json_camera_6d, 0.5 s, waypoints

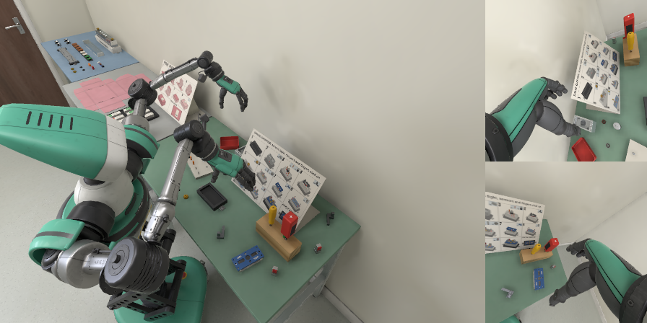R -32 60 829, 1 72 70, 100 6 -7, 96, tips 15 -12 123, 21 106 124, 4 106 125, -13 107 122, -28 104 102. L -47 -238 1166, 1 71 70, -97 -15 17, 79, tips 15 -1 126, 21 -95 126, 4 -97 125, -12 -96 122, -28 -97 106. Base. Camera 1036, -1 -72 -70
{"right": {"position": [-0.032, 0.060, 0.829], "rotation": [0.086, -0.695, 0.714, 0.996, 0.055, -0.067], "gripper": 0.096, "thumb": [0.015, -0.012, 0.123], "index": [0.021, 0.106, 0.124], "middle": [0.004, 0.106, 0.125], "ring": [-0.013, 0.107, 0.122], "little": [-0.028, 0.104, 0.102]}, "left": {"position": [-0.047, -0.238, 1.166], "rotation": [-0.230, 0.686, -0.690, -0.973, -0.153, 0.172], "gripper": 0.079, "thumb": [0.015, -0.001, 0.126], "index": [0.021, -0.095, 0.126], "middle": [0.004, -0.097, 0.125], "ring": [-0.012, -0.096, 0.122], "little": [-0.028, -0.097, 0.106]}, "base": [0.000, 0.000, 0.000]}

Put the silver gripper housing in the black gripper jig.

{"right": {"position": [-0.032, 0.060, 0.829], "rotation": [0.086, -0.695, 0.714, 0.996, 0.055, -0.067], "gripper": 0.096, "thumb": [0.015, -0.012, 0.123], "index": [0.021, 0.106, 0.124], "middle": [0.004, 0.106, 0.125], "ring": [-0.013, 0.107, 0.122], "little": [-0.028, 0.104, 0.102]}, "left": {"position": [-0.059, -0.185, 1.317], "rotation": [-0.554, 0.587, -0.590, -0.832, -0.387, 0.397], "gripper": 0.079, "thumb": [0.015, 0.000, 0.124], "index": [0.021, -0.094, 0.125], "middle": [0.004, -0.094, 0.125], "ring": [-0.012, -0.095, 0.122], "little": [-0.028, -0.096, 0.107]}, "base": [0.000, 0.000, 0.000]}
